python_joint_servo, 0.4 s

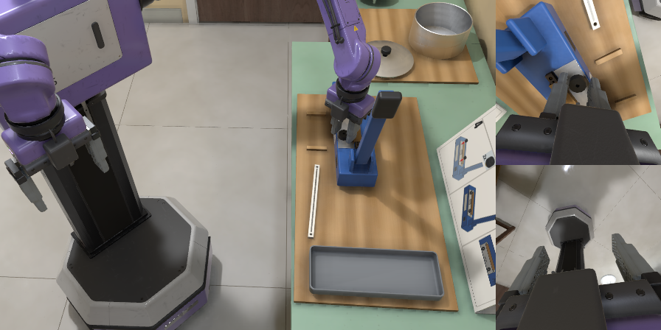R joints 170 25 32 117 -5 -82 65, 396 -153 372, 0 0 -100, 0 -100 0, 94. L joints 136 53 6 99 -49 -54 -56, 464 435 89, 0 0 -100, -100 -8 0, 31. Torso joints 758. Base. Camera 916 -249 957, -48 41 -78, 67 74 -3
right.servo_j([2.960, 0.438, 0.552, 2.047, -0.089, -1.436, 1.131])
right.gripper.move(0.094)
left.servo_j([2.366, 0.924, 0.110, 1.726, -0.847, -0.942, -0.983])
left.gripper.move(0.031)
torso.move(0.758)
base.move(0.000, 0.000, 0.000)

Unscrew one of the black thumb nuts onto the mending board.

left.servo_j([2.303, 1.089, 0.285, 1.723, -0.987, -1.106, -1.880])
left.gripper.move(0.000)
